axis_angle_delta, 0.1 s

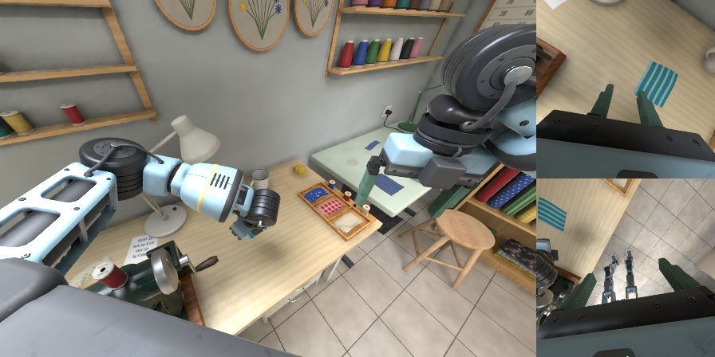R 403 -158 412, 0 0 -100, 0 -100 0, 110. L 461 185 143, 23 46 -86, 90 -44 0, 42. Base. Camera 142 19 652, 74 17 -65, 22 -97 0

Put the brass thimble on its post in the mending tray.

right position: 0.0 0.0 0.0
left position: -0.3 0.8 0.4; rotation: -0.94 0.35 0.00 1.8
base: 0.0 0.0 0.0
